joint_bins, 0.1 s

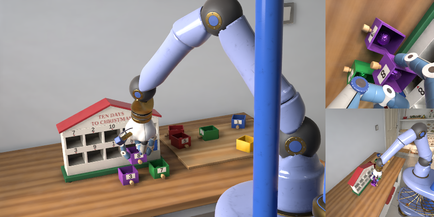R joints -55 26 -16 112 -12 29 50, 457 282 78, 33 0 -94, 94 1 33, 48, tips 0 29 102, 32 15 148, -30 14 148. Torso joints 475. Base. Camera -856 625 683, 90 -29 -32, -32 -95 -5

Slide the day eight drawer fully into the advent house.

131 130 129 125 129 129 125 61 128 128 128 128 128 128 128 128 128 128 128 128 128
